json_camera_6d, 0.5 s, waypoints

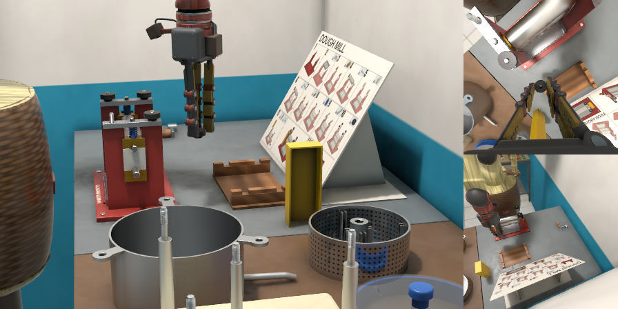R -62 -57 1386, 2 95 30, 38 -29 88, 27. Camera 523, -1 -95 -30
{"arm": {"position": [-0.062, -0.057, 1.386], "rotation": [-0.926, -0.097, 0.364, 0.376, -0.287, 0.881], "gripper": 0.027}}

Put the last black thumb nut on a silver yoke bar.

{"arm": {"position": [-0.085, -0.113, 1.364], "rotation": [-0.950, 0.104, -0.294, -0.312, -0.295, 0.903], "gripper": 0.019}}
